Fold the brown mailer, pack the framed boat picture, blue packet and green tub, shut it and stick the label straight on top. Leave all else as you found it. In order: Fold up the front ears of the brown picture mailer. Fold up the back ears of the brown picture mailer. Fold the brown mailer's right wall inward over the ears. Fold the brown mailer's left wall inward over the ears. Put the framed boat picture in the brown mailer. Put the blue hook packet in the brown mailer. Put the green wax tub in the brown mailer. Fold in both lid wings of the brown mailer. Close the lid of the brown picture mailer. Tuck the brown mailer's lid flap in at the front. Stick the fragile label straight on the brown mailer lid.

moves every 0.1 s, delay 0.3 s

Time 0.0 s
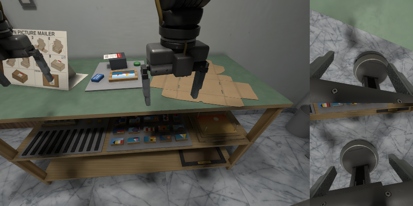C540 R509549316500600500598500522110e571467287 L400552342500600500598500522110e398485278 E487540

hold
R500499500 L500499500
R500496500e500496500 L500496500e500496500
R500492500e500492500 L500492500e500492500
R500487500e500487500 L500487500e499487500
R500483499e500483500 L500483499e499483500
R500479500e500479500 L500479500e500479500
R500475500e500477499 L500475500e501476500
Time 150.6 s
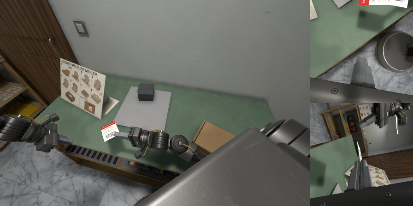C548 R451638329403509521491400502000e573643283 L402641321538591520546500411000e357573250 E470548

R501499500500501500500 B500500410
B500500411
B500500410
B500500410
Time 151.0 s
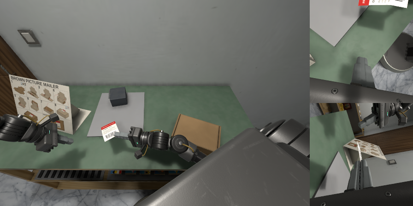C548 R451638329403509521491400502000e573643283 L402641321538591520546500411000e357573250 E470548

R500500500 B500500412
B500500414
B500500417
B500500419
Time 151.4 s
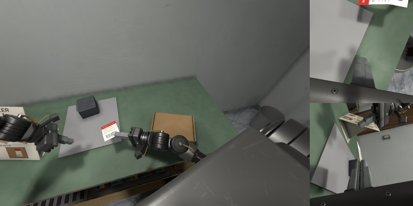C548 R452638329403509522491400502000e571643285 L402641321537591520546500411000e356573245 E470548

B500500423
B500500428
B500500432
R499500499 B500500437
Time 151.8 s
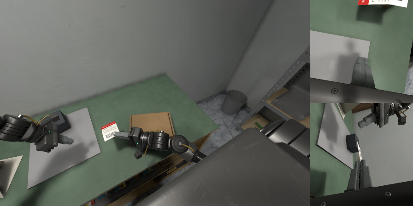C548 R451638329403509522491400502000e571643285 L402641321537591520546500411000e356573246 E470548

B500500443
L499499499 B500500449
B500500456
B500500463
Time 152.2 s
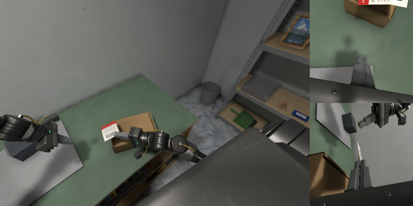C548 R451638328403509522492400502000e573643282 L402641321537591520546500411000e357573250 E470548

B500500470
B500500477
R499500499500499500500 L499500499 B500500485
hold
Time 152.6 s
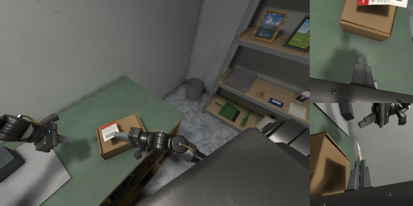C548 R451638329403509522492400502000e573643283 L402641320537591520546500411000e357573250 E470548

hold
hold
R502505505495502499500 B500500500
R505510511490503499500
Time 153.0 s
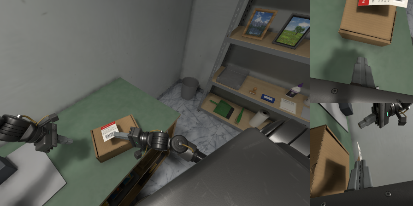C548 R451638328403509521492400502000e573643283 L402641320537591520546500411000e357573249 E470548

R507514516487504498500
R507514515488504498500
R504515510492503498500
R501516505
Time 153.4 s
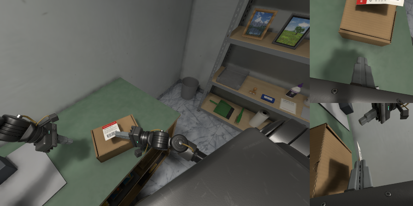C548 R452641332403512523491401513000e573643284 L402641320537591520546500411000e357573249 E470548

R500517500
R502517496
R503516495
R503514496
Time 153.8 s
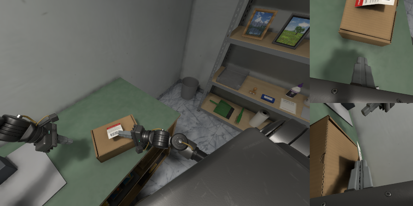C548 R453647335404515524489403520000e573643284 L402641320537591520546500411000e357573249 E470548

R501510497
R501508497
hold
hold
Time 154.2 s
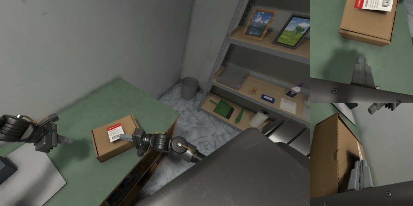C548 R454653333404515524489403520000e574643281 L402641320537591520546500411000e357573249 E470548

R500500500
hold
hold
L518504515e509496518
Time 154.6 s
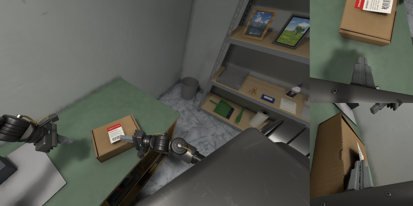C548 R454654332404515524489403520000e574643281 L402641320537591520546500411000e357573249 E470548

L537509529e520498535
L550511539
L550512540
L549511540
